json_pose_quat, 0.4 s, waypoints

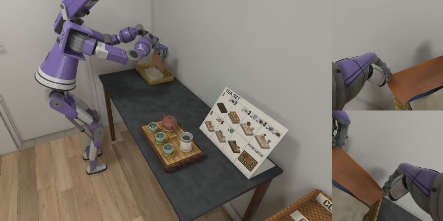R 689 -28 960, 21 0 -98, 98 2 21, 0, tips 14 36 123, 21 47 125, 7 47 122, -13 47 121. L 720 186 960, 21 1 -98, -98 -3 -21, 0, tips 15 -49 120, 23 -57 126, 4 -54 125, -13 -49 122. Base. Camera -65 -1518 1636, 38 72 -59, 89 -45 3
{"right": {"position": [0.689, -0.028, 0.960], "rotation": [0.074, 0.694, 0.712, 0.074], "gripper": 0.000, "thumb": [0.014, 0.036, 0.123], "index": [0.021, 0.047, 0.125], "middle": [0.007, 0.047, 0.122], "ring": [-0.013, 0.047, 0.121]}, "left": {"position": [0.720, 0.186, 0.960], "rotation": [0.076, -0.714, 0.692, -0.072], "gripper": 0.000, "thumb": [0.015, -0.049, 0.120], "index": [0.023, -0.057, 0.126], "middle": [0.004, -0.054, 0.125], "ring": [-0.013, -0.049, 0.122]}, "base": [0.000, 0.000, 0.000]}

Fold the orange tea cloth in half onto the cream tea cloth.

{"right": {"position": [0.688, -0.030, 0.956], "rotation": [0.069, 0.694, 0.713, 0.069], "thumb": [0.020, 0.074, 0.102], "index": [0.018, 0.023, 0.111], "middle": [0.005, 0.041, 0.119], "ring": [-0.013, 0.048, 0.121]}, "left": {"position": [0.718, 0.187, 0.954], "rotation": [0.077, -0.714, 0.692, -0.072], "thumb": [0.020, -0.078, 0.102], "index": [0.019, -0.030, 0.112], "middle": [0.005, -0.043, 0.119]}}
